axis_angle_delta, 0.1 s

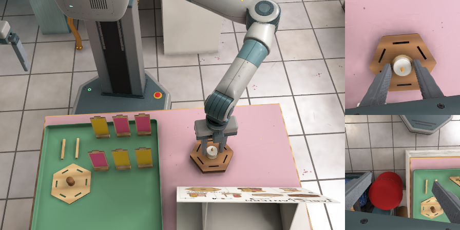R 495 -167 1148, 0 0 -100, 0 100 0, 128. L 583 503 888, 0 0 -100, -25 97 0, 48. Base. Camera 1227 446 2055, -55 -7 -83, -11 99 -1

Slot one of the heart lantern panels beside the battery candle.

right position: 0.0 0.0 0.0
left position: -0.1 -0.3 3.0; rotation: 0.00 -0.21 0.98 2.0
base: 0.0 0.0 0.0
